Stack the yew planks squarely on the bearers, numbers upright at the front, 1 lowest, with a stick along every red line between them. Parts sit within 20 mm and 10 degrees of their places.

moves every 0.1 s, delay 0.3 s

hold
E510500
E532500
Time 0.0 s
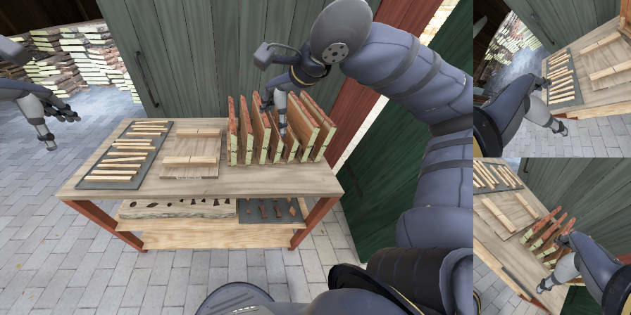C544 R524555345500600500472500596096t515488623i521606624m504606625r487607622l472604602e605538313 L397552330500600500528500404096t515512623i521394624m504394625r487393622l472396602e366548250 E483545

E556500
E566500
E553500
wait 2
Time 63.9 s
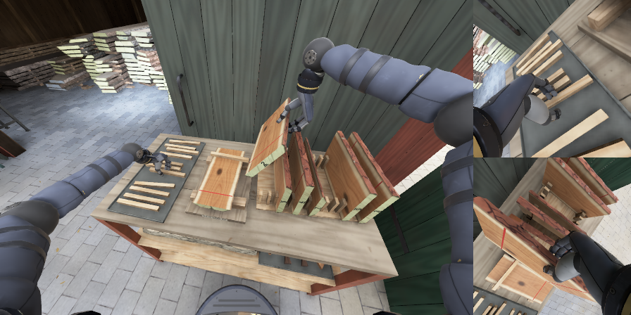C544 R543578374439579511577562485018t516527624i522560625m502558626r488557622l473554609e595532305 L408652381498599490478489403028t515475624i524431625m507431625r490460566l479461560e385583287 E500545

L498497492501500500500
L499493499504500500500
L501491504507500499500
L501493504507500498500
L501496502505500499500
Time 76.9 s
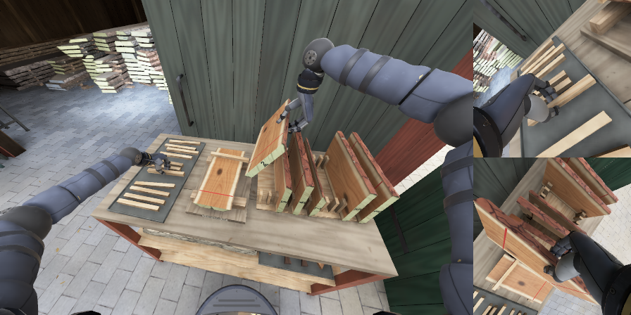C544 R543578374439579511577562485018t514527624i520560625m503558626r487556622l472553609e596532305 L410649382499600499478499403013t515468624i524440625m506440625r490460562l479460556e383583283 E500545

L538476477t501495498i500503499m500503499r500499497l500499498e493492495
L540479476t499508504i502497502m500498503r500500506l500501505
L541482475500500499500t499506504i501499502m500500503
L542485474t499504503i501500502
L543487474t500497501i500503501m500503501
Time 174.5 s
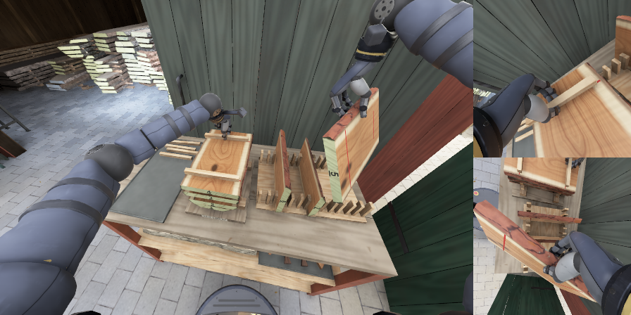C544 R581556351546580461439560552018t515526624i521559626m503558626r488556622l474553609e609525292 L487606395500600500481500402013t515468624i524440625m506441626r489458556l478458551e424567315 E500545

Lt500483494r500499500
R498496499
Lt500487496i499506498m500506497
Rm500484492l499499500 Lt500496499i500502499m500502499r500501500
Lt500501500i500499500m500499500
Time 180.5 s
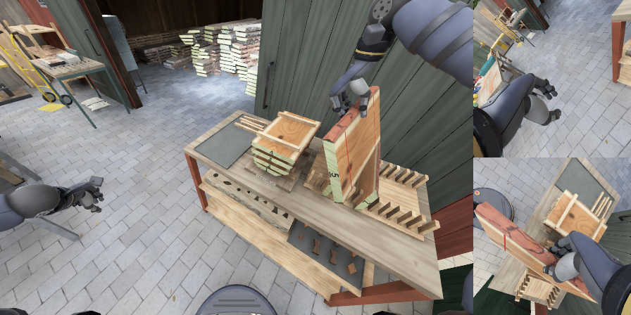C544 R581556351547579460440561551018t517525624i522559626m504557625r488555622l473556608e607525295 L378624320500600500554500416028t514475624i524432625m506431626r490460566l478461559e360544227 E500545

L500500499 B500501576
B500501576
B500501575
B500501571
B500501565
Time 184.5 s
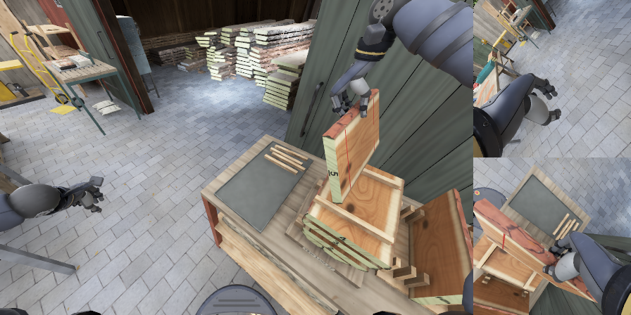C544 R581555351547579460440561551018t516526624i522559626m505558626r488556622l473556608e609525293 L378624321500600500554500416028t514475624i524432625m506431626r490460566l478461559e360545231 E500545

R515493458500494501500e529502466
R519496451499495500500e530508464
R525497453498496499500e529511462
R527498461497498497500e523511467
R518508477493499494500e511507484
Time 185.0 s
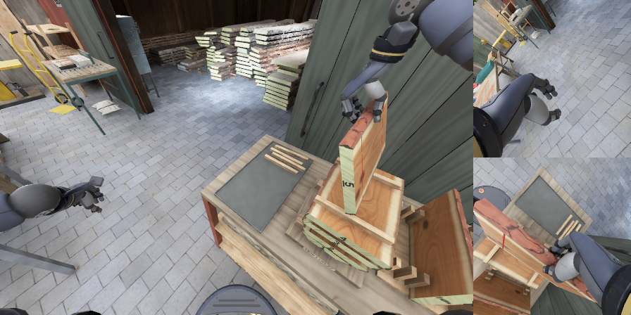C544 R586554338548581465435559548018t516526624i522559626m505558626r488556622l473556608e621526279 L378624321500600500554500416028t514475624i524432625m506431626r490460566l478461559e360545231 E500545

R506519492490499491500e500500500
R494525504490500489500e492493511
R486525510491500488500e486487518
R482523512491500489500e482488523
R482521512492500489500e480494527
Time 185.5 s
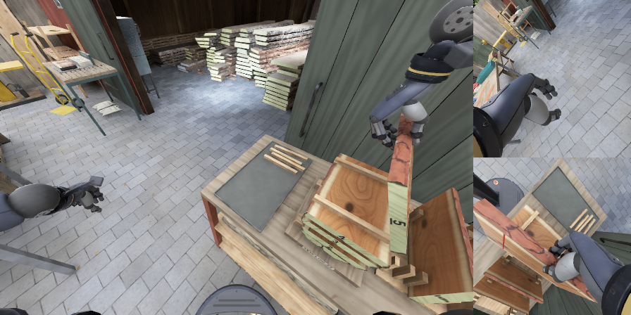C544 R596561324555573460439568540018t516526624i522559626m505558626r488556622l473556608e625529273 L378624321500600500554500416028t514475624i524432625m506431626r490460566l478461559e360545231 E500545

R482523513491501488500e475495531
R481525514490501487500e469491533
R481527515490500487500e466496534
R481530514491500488500e467504532
R483531513493500489500e470510528
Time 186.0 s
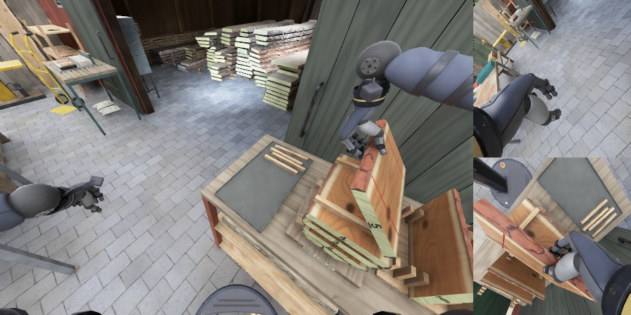C544 R588574330567554449454584529018t516526624i522559626m505558626r488556622l473556608e613524289 L378624321500600500554500416028t514475624i524432625m506431626r490460566l478461559e360545231 E500545

R486531511495501491500t503550472i496466481r501491496e474514524
R489529508497501493500e480515518
R492525505499500495500e485513513
R496514503500500497500l502497499e492505505
hold
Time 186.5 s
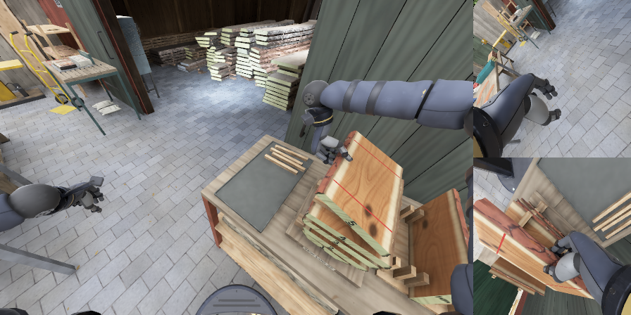C544 R580590337575533442472594517017t515527624i522559626m505559627r488558623l472557609e597530304 L378624321500600500554500416028t514475624i524432625m506431626r490460566l478461559e361545231 E500545

hold
hold
R499499500502500502500
Rt505549473m499482490
R500500500502500502500t503541482i497474488m499486493r500492497l501497499
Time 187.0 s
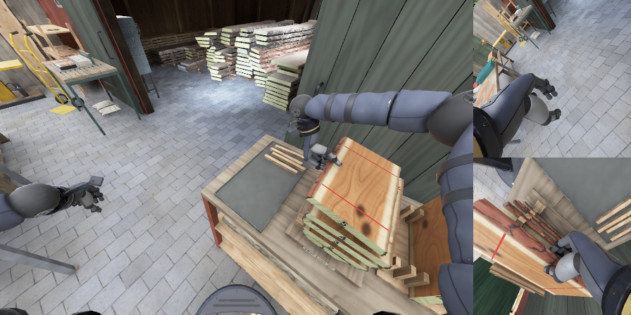C544 R579595338576528442476596515017t514527624i522559626m506559627r488559623l473559609e594532306 L378624321500600500554500416028t514475624i524432625m506431626r490460566l478461559e361545231 E500545

R501502500502500501500t501514497i499491497m501495498r500497499l501499500
R501505499t500499500i500501500m504501500r501501500l500501500
R501508500502500500500t500498500i501502500m502502500r501502500l500502500
R501508500t500497499i500503499m501503499r501503499l500502500
R500507499t500496499i500503499m501503499r500503499l500502499
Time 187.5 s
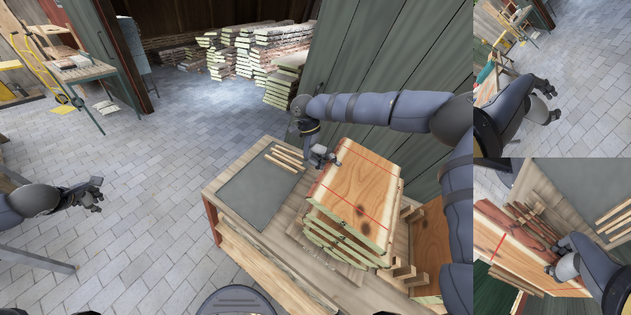C544 R579596338576530442475595516019t514526624i522560627m503560627r488560623l472560609e595533306 L378624321500600500554500416028t514475624i524432625m506431626r490460566l478461559e361545231 E500545

R500505499t501492500i499511498m501511498r500509498l500509499
R500503499502501499500t501492501i499516498m500516498r500515498l499511500
R500501499t501495501i498515498m500515498r499513497l499511499
R500500499t500499501i499508499m499508499r499510498l501509499
R500501500t500501500i499499500m499499500r499501500
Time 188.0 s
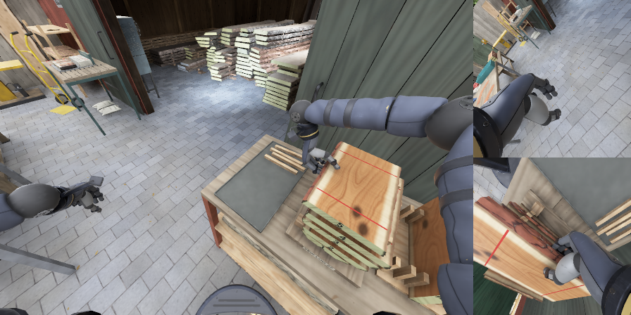C544 R579601338576530442475595517035t514520624i522570626m505570626r488569623l472572609e595535306 L378624321500600500554500416028t514475624i524432625m506431626r490460566l478461559e360545231 E500545

R497503503i500495501m499496501r500497501l501501500
R492505507501500501500m500496501l500496501
R486501511502500503500
R484496513503500505500m500499500
R491489508505502506500
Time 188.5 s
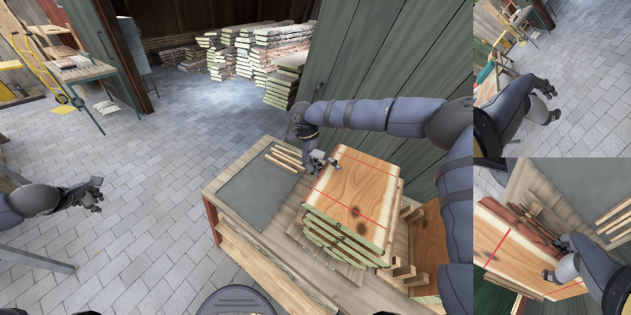C544 R578602339576531442475595519045t515518624i521577625m504577625r488578621l473582608e594535308 L378624321500600500554500416028t514475624i524432625m506431626r490460566l478461559e361545231 E500545

R500484501506504507500
R507487495505503506500
R512494491503502504500e517492488
R514498489501501502500
R513499489501500501500
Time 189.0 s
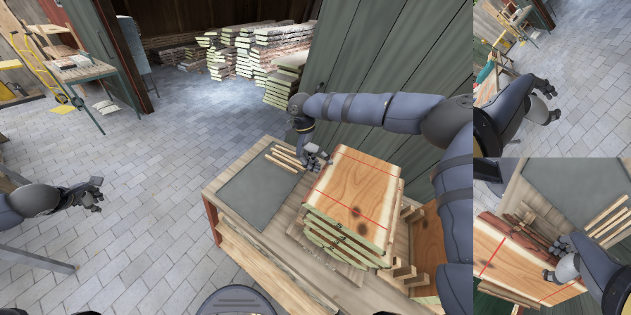C544 R574598343570543443467590528044t515518624i521576625m504576625r488576621l473579609e597533305 L378624321500600500554500416028t514475624i524432625m506431626r490460566l478461559e361545231 E500545

R508500493m500498500
R504500497
hold
Rm500498499
hold
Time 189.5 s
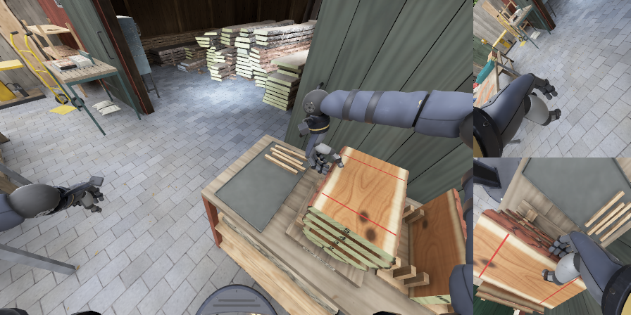C544 R579597338568547444464588530044t515518624i521576625m504577626r488576621l473579609e603531301 L378624321500600500554500416028t514475624i524432625m506431626r490460566l478461559e361545231 E500545

Rm500498499
R500499500500500501500t500504500i500496500m500499500r500496500l500497500
R496494502503500504500t501506499i500497500r500494500l500494500
R494488505507500508500t501507499i500497500m500498500r500496500l500496500
R496481503510500512500t501508499i500496500m500497500
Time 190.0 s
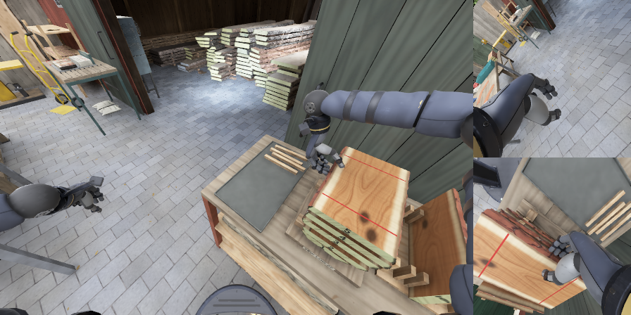C544 R579597338568547444464588530042t515518624i521575625m504575625r488576621l473578609e603531301 L378624321500600500554500416028t514475624i524432625m506431626r490460566l478461559e361545231 E500545

R501478499511500514500t500499501i500499500
R508482495510497514500t500511498i500492499m500497500
R514488491508494515500t499496501i500501500m500499500
R518493489508493515500
R521497488508493515500
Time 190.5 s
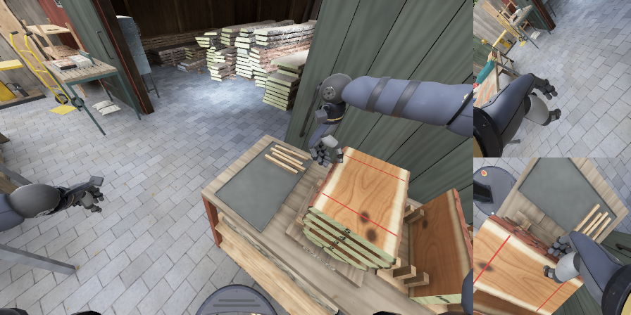C544 R578589339556569455446572543030t516526624i521570625m504572625r488572621l473574609e613530291 L378624321500600500554500416028t514475624i524432625m506431626r490460566l478461559e361545231 E500545

R522499486508493515500
R522500486508493515500e525514459
R523501486508493515500
R523501486508493515500
R523501486508493515500
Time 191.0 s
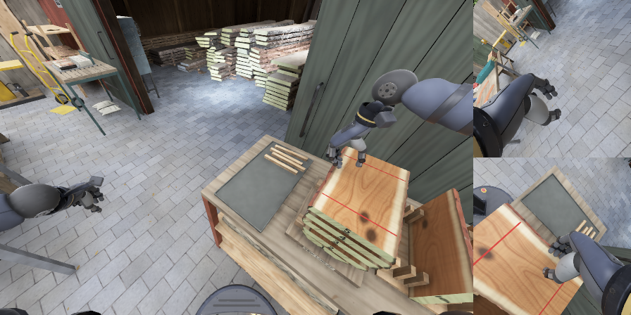C544 R588588333538589474423546543034t515522624i521572625m504571625r488572621l473574609e629537270 L378624321500600500554500416028t514475624i524432625m506431626r490460566l478461559e361545231 E500545

R524502486507493515500
R525503485507493515500
R525503485507493514500
R523502487507494512500
R518502489505495509500
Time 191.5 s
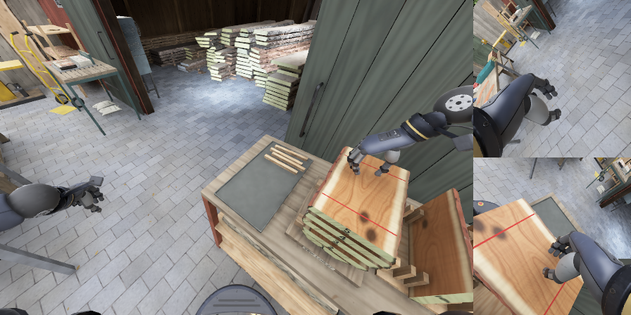C544 R600589326513599492408515537034t515522624i521572625m504571625r488572621l473574609e637547249 L378624321500600500554500416028t514475624i524432625m506431626r490460566l478461559e361545231 E500545

R510501494
R503500499501499501500
hold
hold
hold
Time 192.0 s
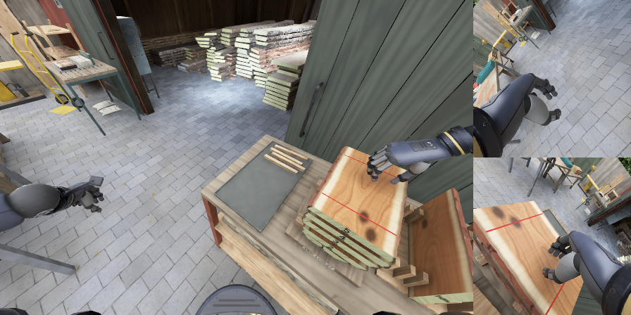C544 R608590322500600501405500530034t515522624i521572625m504571625r488572621l473574609e638551240 L378624321500600500554500416028t514475624i524432625m506431626r490460566l478461559e360545231 E500545

hold
B500500498
B500500492
B500500484
B500500475
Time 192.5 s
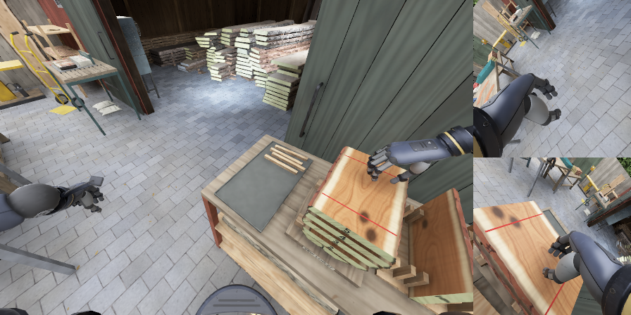C544 R607590322500600501405500530034t515522624i521572625m504571625r488572621l473574609e638551240 L378624321500600500554500416028t514475624i524432625m506431626r490460566l478461559e361545231 E500545

R501500499 B500500467
L501499501 B500500459
R501500499 L501500501 B500500452
R501500499500501500500 B500500445
L501500500 B500500439
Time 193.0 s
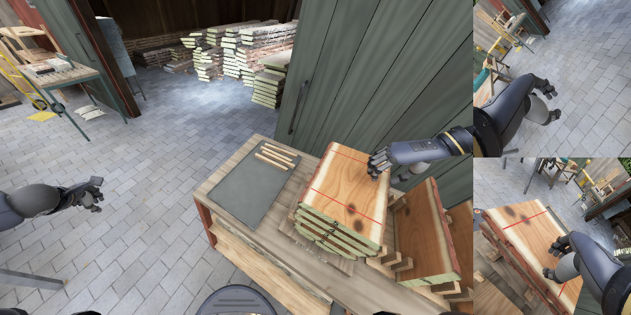C544 R608590322500600501405500530034t515522624i521572625m504571625r488572621l473574609e638551240 L378624321500600500554500416028t514475624i524432625m506431626r490460566l478461559e361545232 E500545

B500500434
B500500429
B500500425
R501500499 B500500422
L500500500 B500500420
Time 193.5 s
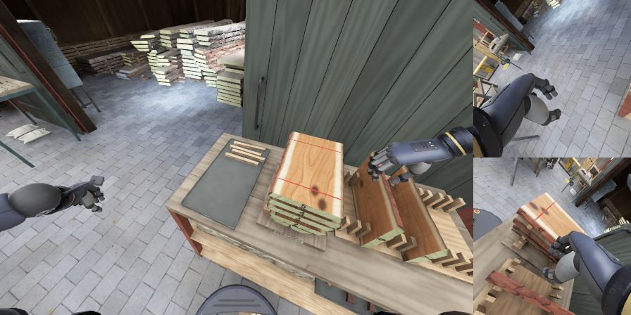C544 R608590322500600501405500531034t515522624i521572625m504571625r488572621l473574609e638551240 L379624321500600500554500416028t514475624i524432625m506431626r490460566l478461559e361545232 E500545

B499500419
R500500500 B499500418
B500500418
B500500419
B500500422
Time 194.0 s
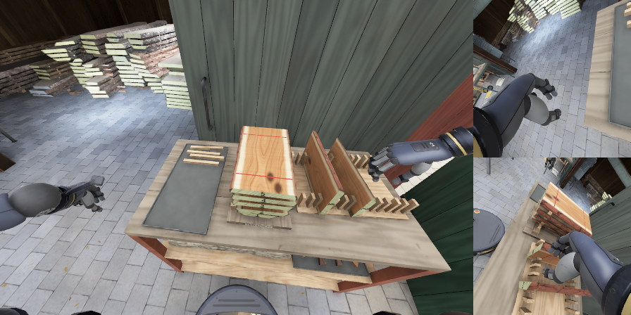C544 R608590321500600501405500531034t515522624i521572625m504571625r488572621l473574609e638551239 L379624321500600500554500416028t514475624i524432625m506431626r490460566l478461559e360545232 E500545

B500500425
B500500429
B500500433
B500500439
B500500445
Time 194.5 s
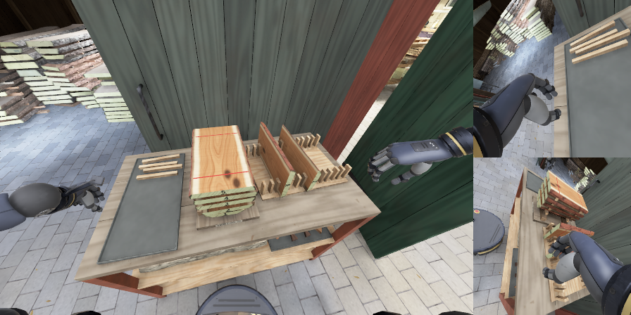C544 R608590321500600501405500531034t515522624i521572625m504571625r488572621l473574609e638551240 L379624321500600500554500416028t514475624i524432625m506431626r490460566l478461559e360545232 E500545

R499500501 B500500452
L499500499 B500500459
B499500467
B499500475
B500500483
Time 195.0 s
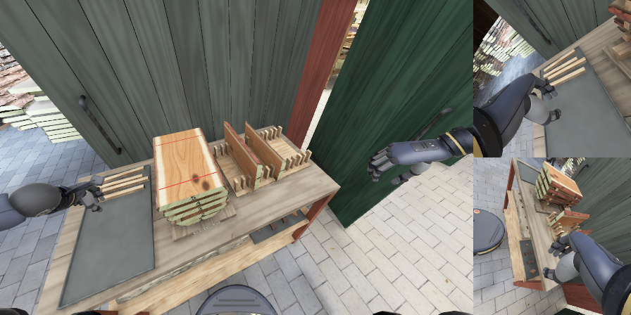C544 R608590322500600501405500531034t515522624i521572625m504571625r488572621l473574609e638551240 L379624321500600500554500416028t514475624i524432625m506431626r490460566l478461559e360545232 E500545

R498499501 L499500499 B500500491
hold
R499500500
R500500499
hold
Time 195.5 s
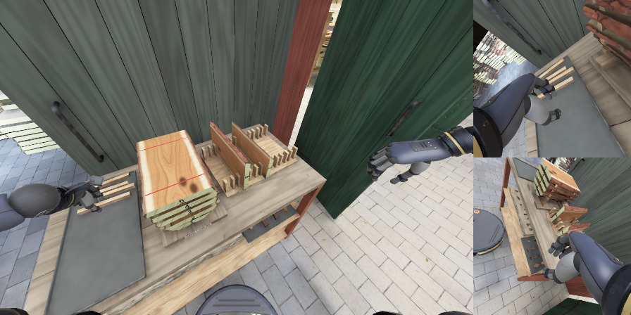C544 R607590322500600501405500531034t515522624i521572625m504571625r488572621l473574609e638551240 L378624321500600500554500416028t514475624i524432625m506431626r490460566l478461559e360545231 E500545

hold
hold
L491504510
L482508521
L476512529
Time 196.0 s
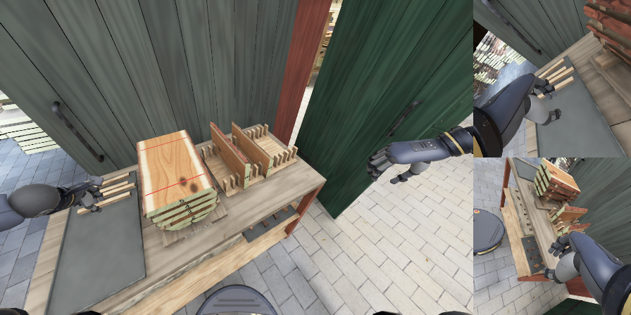C544 R607590322500600501405500531034t515522624i521572625m504571625r488572621l473574609e638551240 L378624321500600500554500416028t514475624i524432625m506431626r490460566l478461559e360545231 E500545

L472513534
L470514536
L470514536
L470514535
L470514536
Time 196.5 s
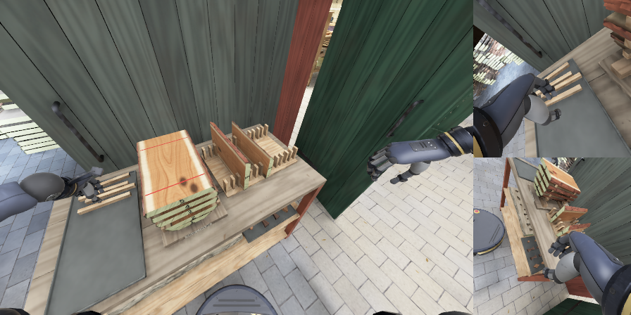C544 R608590322500600501405500531034t515522624i521572625m504571625r488572621l473574609e638551240 L365630336501600500554500416028t514475624i524432625m506431626r490460566l478461559e360553242 E500545

L469515536500501501500
L470516535
L471518534
L473519532
L479520525
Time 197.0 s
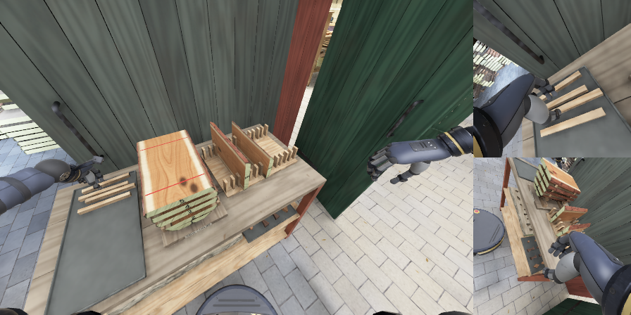C544 R608590322500600501405500531034t515522624i521572625m504571625r488572621l473574609e638551240 L349639356501600499553499415028t514475624i524432625m506431626r490460566l478461559e364566258 E500545

L486518517
L492511509
hold
hold
hold
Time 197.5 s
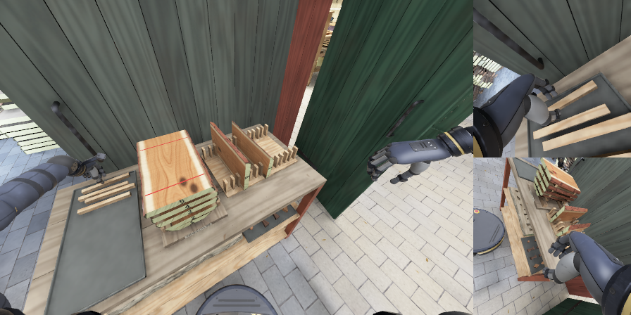C544 R608590322500600501405500531034t515522624i521572625m504571625r488572621l473574609e638551240 L339648367500600499553499415028t514475624i524432625m506431626r490460566l478461559e373575273 E500545

hold
hold
hold
L501500501
hold
hold
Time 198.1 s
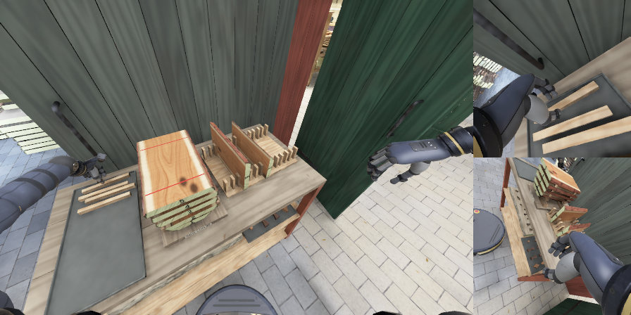C544 R608590322500600501405500531034t515522624i521572625m504571625r488572621l473574609e638551240 L339648368500600500553500415028t514475624i524432625m506431626r490460566l478461559e373575273 E500545

hold
L500508500
L500515500
L501517500
L500515499
L500509499e502501503
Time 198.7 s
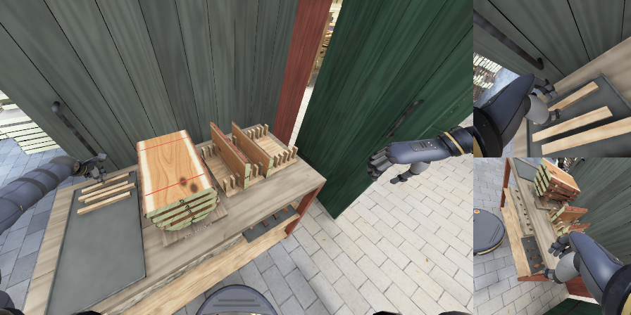C544 R607590322500600501405500531034t515522624i521572625m504571625r488572621l473574609e638551240 L339651368500600500553500415028t514475624i524432625m506431626r490460566l478461559e374577275 E500545

hold
L499499500
hold
Lt501496500i500504500m500505500
Lt501495500m500506500
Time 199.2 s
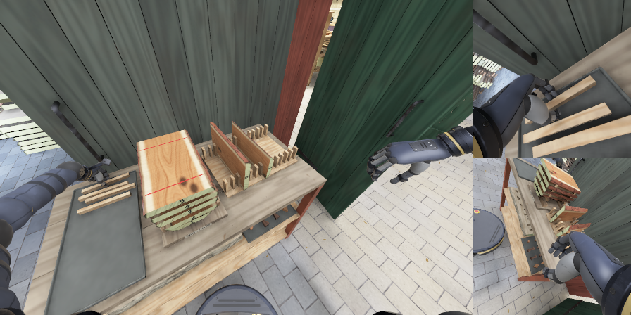C544 R607590322500600501405500531034t515522624i521572625m504571625r488572621l473574609e638551240 L339655368500600500553500415028t514475624i524432625m506432626r490460566l478461559e375578276 E500545

L500499500i500505500
Lt500496500i500505500m500506500
Lt500496500i500505500m500506500
Lt500496500i500505500m500506499
Lt500499500i499501500m500502499
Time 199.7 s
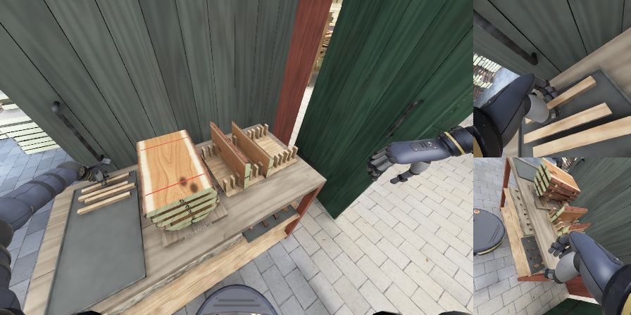C544 R608590322500600501405500531034t515522624i521572625m504571625r488572621l473574609e638551240 L339655368500600500553500415018t515470624i524438625m506438626r490460566l478461559e375578276 E500545

Lt500493498i499503499m500504498r500500499
Lt501486496i499505498m500506497r500500497l501500498
Lt502481494i499508497m500509496
L500498500t501483494r500500497l501499497
L500490500t501482494i498508497m499510496r500500497l501499497
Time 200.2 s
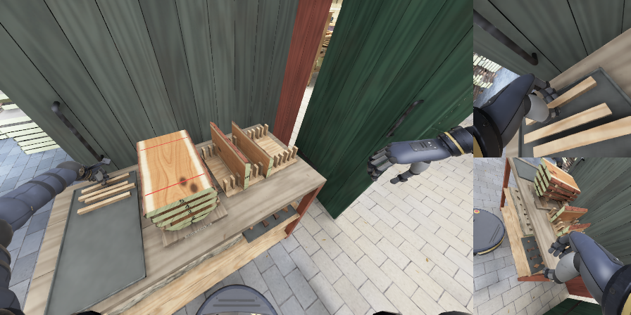C544 R607590322500600501405500531034t515522624i521572625m504571625r488572621l473574609e638551240 L339655368500600500553500415014t515469624i524440625m506440626r490460565l479461559e375578276 E500545

L501480500
L506472501r500500497l500500498
L512467503r500500497l500500498
L519462506
L525458507500501500500r500499497l500499498
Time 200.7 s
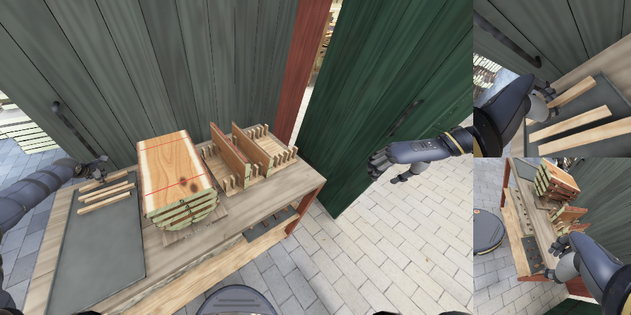C544 R608590322500600501405500531034t515522624i521572625m504571625r488572621l473574609e638551240 L340648368500600500554500416013t515468624i523440625m506441626r490460561l479460555e372574273 E500545

L528457508
L530458509
L531459509r500499499l500499499
L532460509500501499500e500486505
L534461508e502489509
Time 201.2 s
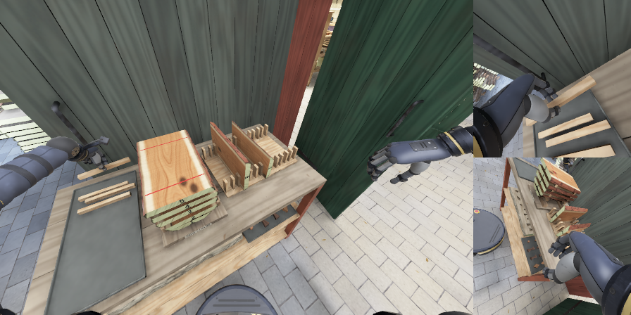C544 R607590322500600501405500531034t515522624i521572625m504571625r488572621l473574609e638551240 L354626372499600500553501415013t515469624i523440625m506441626r490459557l478459552e369567271 E500545

L536462507r499499499e503491509
L538464507500501500500
L538465506
L540467505500501500500
L542471504
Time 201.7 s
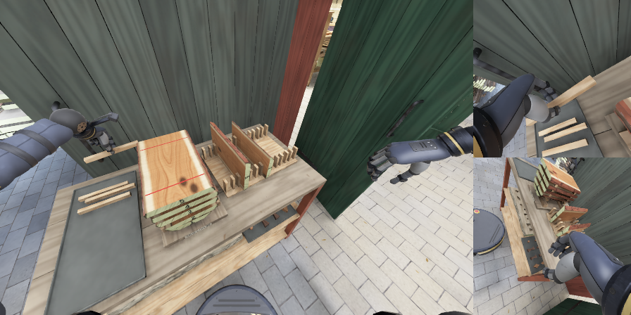C544 R608590322500600501405500531034t515522624i521572625m504571625r488572621l473574609e638551240 L373604376500600501552501415013t515469624i523440625m506441626r490458556l478458551e370561275 E500545

L544474502499502499500
L546477499
L549482497500501500500
L550487496500501500500e512494517
L551495494500502500500
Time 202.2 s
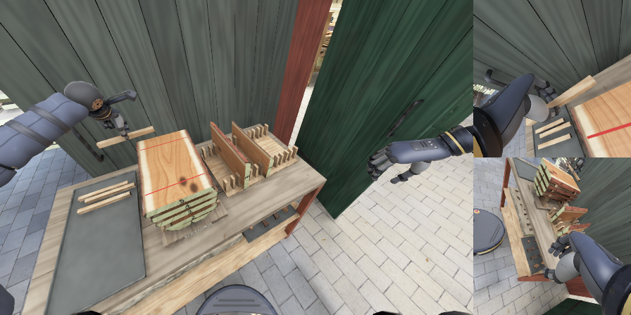C544 R608590322500600501405500531034t515522624i521572625m504571625r488572621l473574609e638551240 L396589377500600500550500413013t515469624i523440625m506441626r490458556l478458551e375558284 E500545

L548501492
L538510493499501500500
L526516496499501500500
L513520498
L503519499
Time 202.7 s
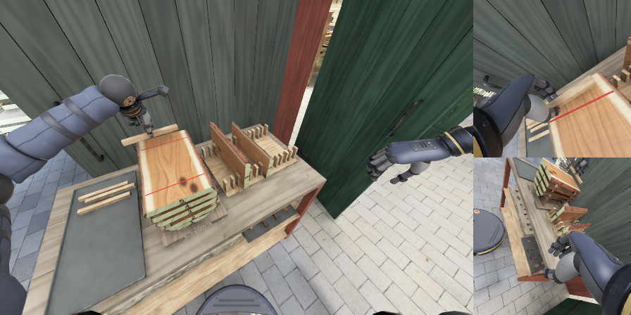C544 R607590322500600501405500531034t515522624i521572625m504571625r488572621l473574609e638551240 L421587374500600501548501412013t515469624i523440625m506441626r490458556l478458551e382559292 E500545

L499512499
hold
L500500500500501500500
hold
hold
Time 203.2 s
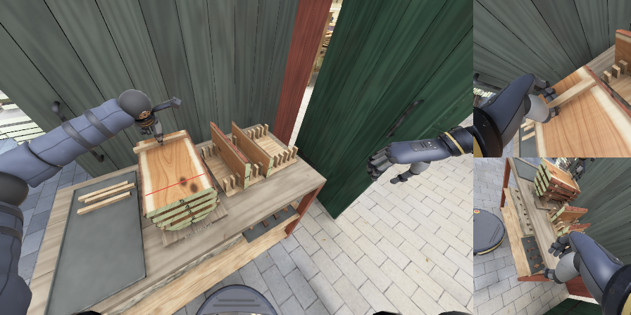C544 R608590322500600501405500531034t515522624i521572625m504571625r488572621l473574609e638551240 L425595373500600500548500412013t515469624i523440625m506441626r490458556l478458551e383562293 E500545

L500499500t500487496i500506498m500507497r500499500
L499498500t500496499i500502499m500502499
L500497500t500501500i500499500m500499500r500501500
L500496500t500502500i499498500m500498500r500501500
L499487500t500503500i499496500m500497500
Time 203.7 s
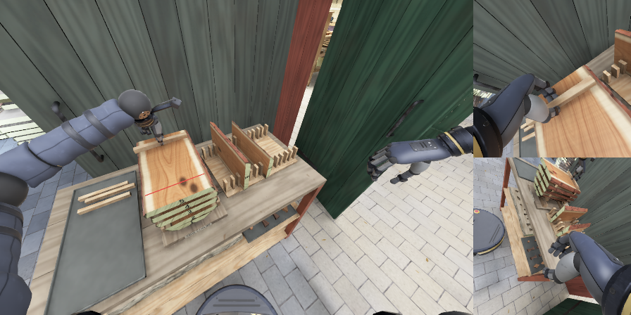C544 R608590322500600501405500531034t515522624i521572625m504571625r488572621l473574609e638551240 L425595374500600500547500412013t515469624i524440625m507441626r490457556l478458551e383562293 E500545

L494477499t500504500i500496500m500496500
L478478497t500504500i500494500m500492500r500501504l500501501
L461486496499500500500m500494499l501503503e483492481
L451498495t500501500i500497500r500501507l501502505e479494474
L448507494l501501503
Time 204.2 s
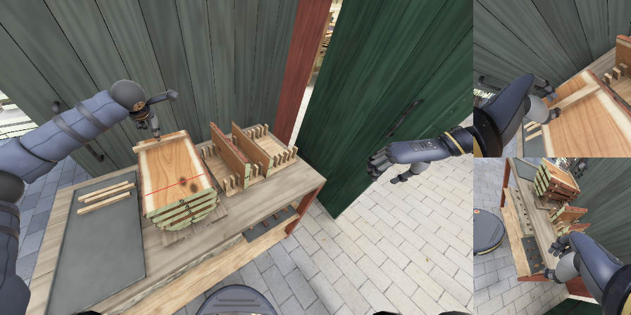C544 R607590322500600501405500531034t515522624i521572625m504571625r488572621l473574609e637551240 L421587373500600500547500412024t515474624i523435625m507435626r490459557l478459552e381559291 E500545

L449516493r500500504l500500502
L451521493l500500502
L454525492500501500500r500500502l501501502
L457529491r500500502l500500502
L459532491l500500502
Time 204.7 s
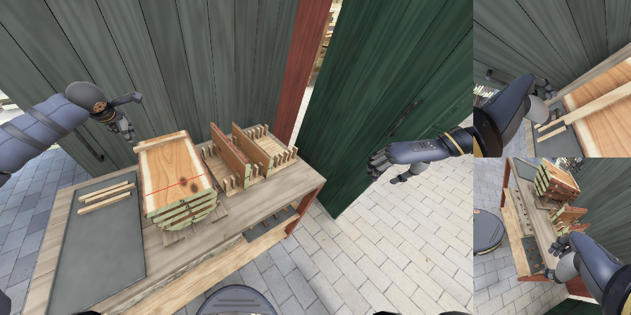C544 R608590322500600501405500531034t515522624i521572625m504571625r488572621l473574609e638551240 L394592370500600499547499412028t515475624i523432625m507431625r490460564l478461556e371559277 E500545

L460534491
L462536491
L464538491
L465539491
L465540491
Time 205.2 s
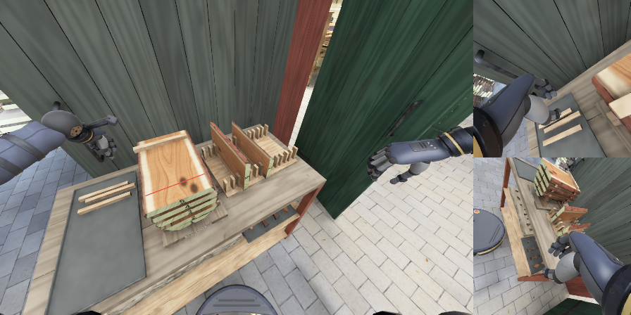C544 R608590322500600501405500531034t515522624i521572625m504571625r488572621l473574609e638551240 L371610365500600499546499411028t515475624i523432625m507431625r490460566l478461559e366561265 E500545

L467541491501500500500
L468541491e500506496
L470542491e501507501
L473542493e503509506
L479536495e505512505
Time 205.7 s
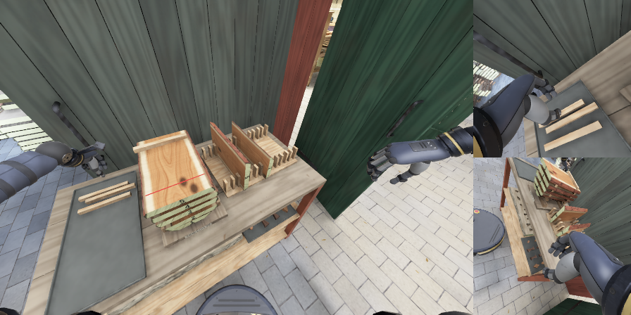C544 R608590322500600501405500531034t515522624i521572625m504571625r488572621l473574609e638551240 L353632360500600499546499411028t515475624i523432625m507431625r490460566l478461559e365564261 E500545

L486528496e505512504
L493517497e503507503
hold
hold
L500499500
